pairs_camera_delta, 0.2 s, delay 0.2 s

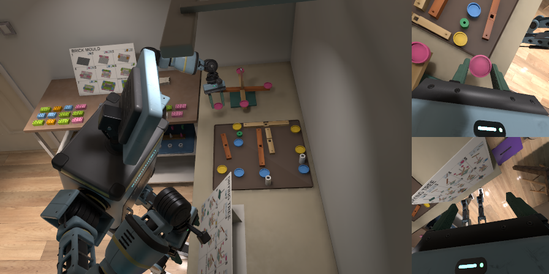R -54 302 909, 13 65 75, -39 73 -56, 110. L 64 -171 1664, 21 93 31, -97 24 -7, 47. Base. Camera 1274, -12 -65 -75

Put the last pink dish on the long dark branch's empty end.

R: position x=+0 y=+0 z=+0 | L: position x=-16 y=-87 z=+56 rotation rx=-1.3 ry=-10.9 rz=-12.3 grip=-8
